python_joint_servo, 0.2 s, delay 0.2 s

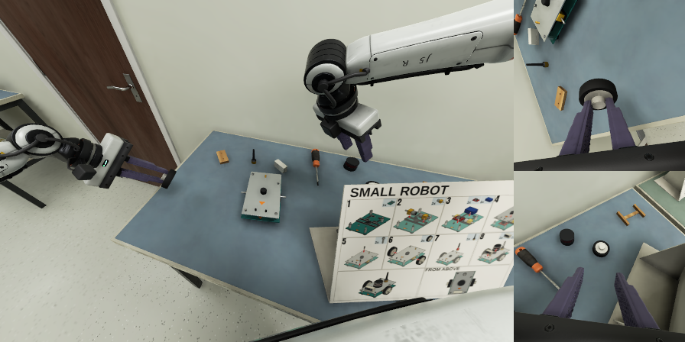R joints 128 38 -126 108 -87 103 133, 445 -346 1083, 5 -62 -79, -97 -21 11, 52. L joints 78 56 -82 87 -74 57 -118, 578 211 965, 28 -54 -79, -53 60 -60, 23. Torso joints 398. Base. Camera 149 -16 1369, 68 -14 -72, -20 -98 0
right.servo_j([2.226, 0.661, -2.196, 1.882, -1.527, 1.802, 2.325])
right.gripper.move(0.052)
left.servo_j([1.360, 0.972, -1.432, 1.510, -1.290, 0.987, -2.060])
left.gripper.move(0.023)
torso.move(0.398)
base.move(0.000, 0.000, 0.000)

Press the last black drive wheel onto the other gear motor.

right.servo_j([2.029, 0.634, -2.360, 1.609, -1.622, 1.804, 2.500])
left.servo_j([1.215, 0.772, -1.395, 1.351, -0.960, 0.959, -2.039])
left.gripper.move(0.000)
torso.move(0.397)
